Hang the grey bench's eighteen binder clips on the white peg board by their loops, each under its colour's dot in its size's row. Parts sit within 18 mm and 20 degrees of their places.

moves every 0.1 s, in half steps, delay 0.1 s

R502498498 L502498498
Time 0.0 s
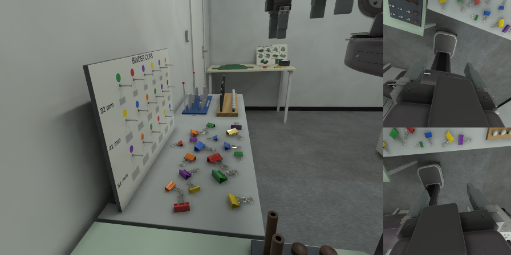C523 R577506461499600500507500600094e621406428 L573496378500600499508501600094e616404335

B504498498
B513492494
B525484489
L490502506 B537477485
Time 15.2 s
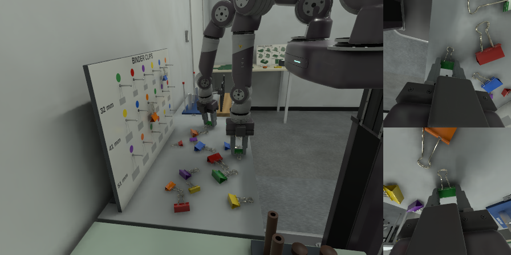C523 R519602500513598516425499566041e535478480 L539603426499600501401499513032e545474418

R467432445489520536500 L455422467503530526500
R452444421481528552500 L435428453503542538500
R442452407475536561500e533456469 L421434446497548546500e474450479
R438450401473540567500e537472461 L415434444493552550500e475460473
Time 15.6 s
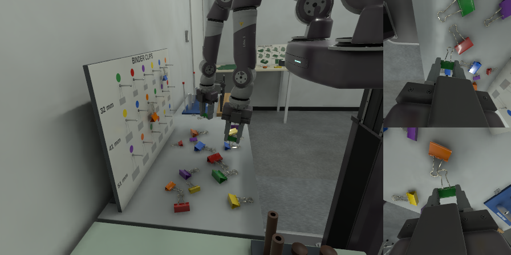C523 R510589488486599508439485578041e540465474 L528587419480598507409479536032e542459412

R438448397470542571500 L411430442487552554500
R440448405472544571500 L413430442481550556500
R438444409474544571500 L413428444475546559500
R436442413476542572500 L413426444471544561500
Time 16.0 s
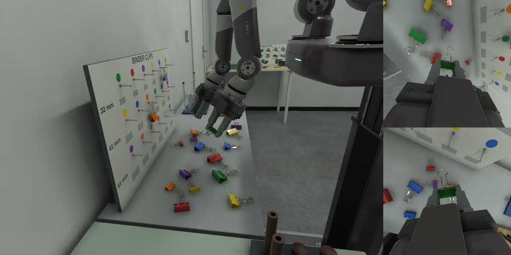C523 R495577465435576503482481597041e544464461 L507570407444582512448454572032e536454404

R434442417478540574500 L413426442467542561500
R434444423480536572500 L413424442465538563500
R441454439483528560500 L415422442461534565500
R451468459487518544500 L415420444459530565500
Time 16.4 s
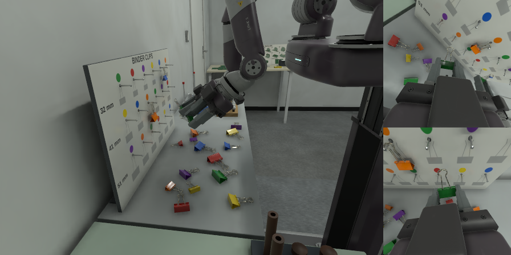C523 R483567450411543514512493599041e544475442 L491557397420558515487459590032e528455393

R466484479493510524500 L413422448457526567500
R480494494498506510500 L413426452459520565500
R492498502 L423442462467514555500
R498498502 L439458475475510539500
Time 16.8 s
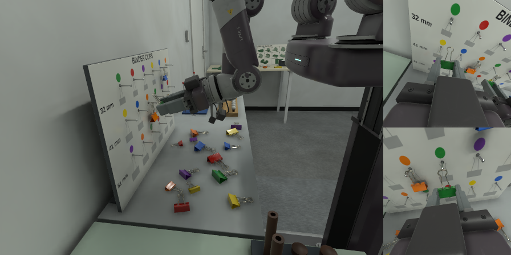C523 R476564447406529519519500598041e544479438 L473541387404523519516489598032e520461377

L460478489485504524500
L478492498
L492498502
hold
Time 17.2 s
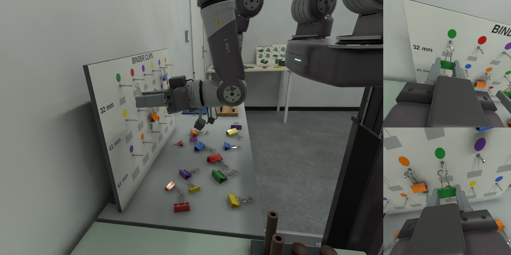C523 R476564447406529519519500598041e544479438 L465538385403510520520500598032e518463374

L502498500
hold
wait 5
R502498502 L504498502
hold
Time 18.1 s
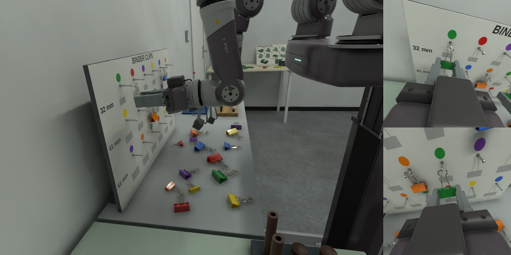C523 R476564447406529519519500598041e543479438 L465538385403510520520500598032e518463374

hold
L502498500
hold
R498498500 L498498502
R494496500 L492498506
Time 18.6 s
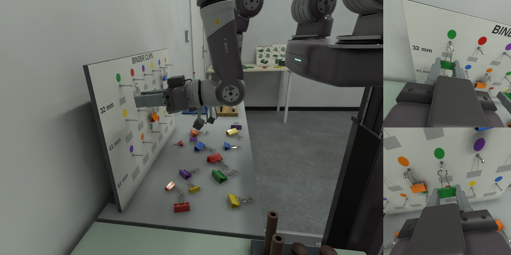C523 R476564447406529519519500598041e543479438 L465538385403510520520500598032e518463374

R488496502 L488500506
R484496504 L484498506
R482498504 L482498506
R484500504 L482498504
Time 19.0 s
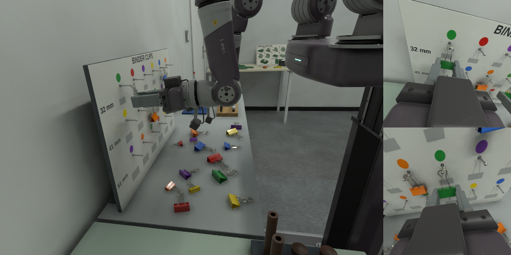C523 R472564447406529519520500598041e542479439 L461538386403510520520500598032e517463375

R486502504 L486500504
R490504502500500502512 L490500502500500500512
R496504502 L496500502
hold
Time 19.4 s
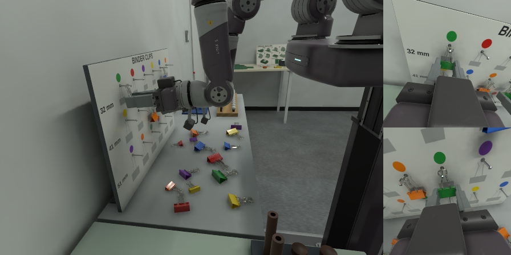C523 R469565448406529519520500598053e542481440 L458538386403510520520500598044e517464375

hold
R506496498 L506498500
R518496496500498500500 L518496496
R534496493500496498500 L534496493498502500500
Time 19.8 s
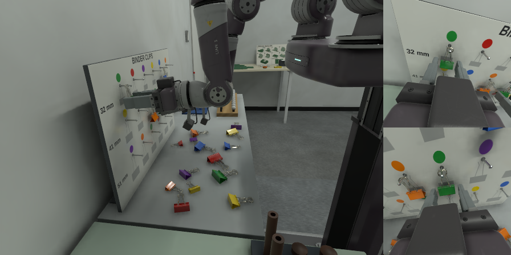C523 R470565448406529519519500598053e542481440 L459538386403510520520500598044e517463375

R550498491504490490500 L554500489488504498500
R556504491510484480495 L568510485476508493518
R546518499517474466500 L566528485458516489500
R532532505523466452500 L558544485440522485500
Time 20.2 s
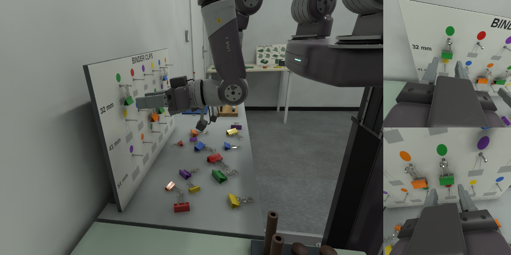C523 R480565446408538512510493599048e544474442 L470540384404516523525511596062e519462372

R524538509525460445500 L554556485428528482500
R524538511523456444500 L554560485426534482500
R524536513523452450500e495474528 L556560483426538484500e489496472
R524534515525452457500 L558558481426540484500
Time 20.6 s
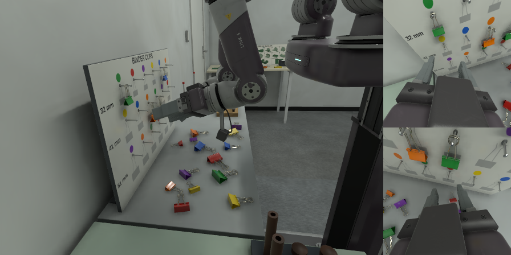C523 R485574448431572495470478593048e542465451 L483554380415544529551555566062e518461365

R524534517525450461500 L558558481428542484500
R524534517527448465500 L558558481430546482500
R522532518531446469500 L556558481434548483500
R522530518535444471500 L558558479436552483500
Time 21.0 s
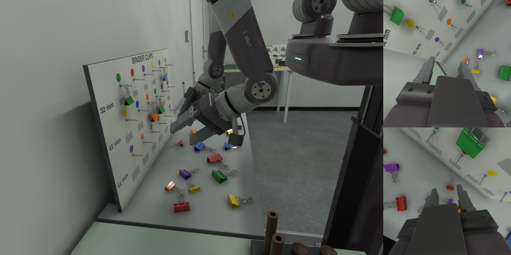C523 R489581451452587489436474573048e539465456 L494565377429565527570569519062e517461362

R522530520537444473500 L558556479438554483500
R520530520539442473500 L558556479440556481500
R520528522543442473500 L558554479444558481500
R520528522543440473500 L559554477446560479500
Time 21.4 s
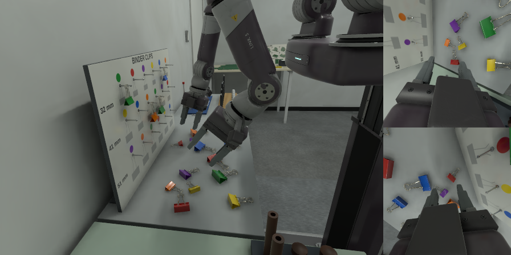C523 R493588455475597500408476531048e532468453 L506577372448583519573555460062e516463363

R518526520537444473500 L559554477448560477500
R518524520531450471500 L559552477450562477500
R514516514521464476500 L554548479456562477500
R510510508510478484500 L552544481460558477500
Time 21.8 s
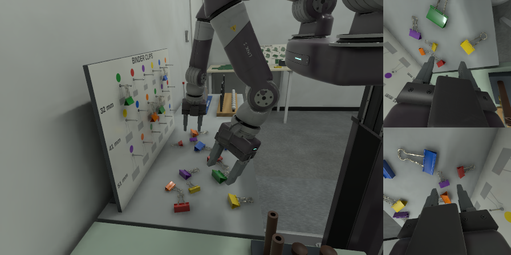C523 R496594460492598518401494489048e526472449 L518589367468595505551522417062e515469368

R506504502504492492500 L540532485472542481500
L526518491482526488500
R502496500500500500500 L512508496492512494500
R502498500 L504502500498504498500
